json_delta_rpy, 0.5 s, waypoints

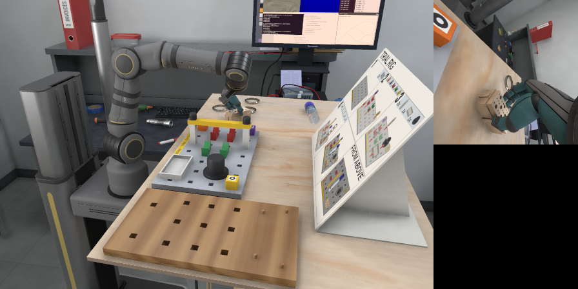R 391 151 35, 30 31 -90, -72 70 0, 30, tips 13 17 105, 18 59 105, 3 60 105. Base. Camera 578 -894 438, -21 87 -44, 97 23 -1

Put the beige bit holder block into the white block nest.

{"arm": {"position": {"x": -1.5, "y": -7.1, "z": 62.0}, "rotation": {"roll": 0.2, "pitch": 0.0, "yaw": -15.6}, "grip": 0.17, "thumb": {"thumb_x": 1.5, "thumb_y": 20.0, "thumb_z": -5.0}, "index": {"index_x": -0.6, "index_y": -12.6, "index_z": -3.1}, "middle": {"middle_x": 0.1, "middle_y": -7.1, "middle_z": -2.3}}, "base": {"forward": 0.0, "left": 0.1, "turn_left": 0.0}}
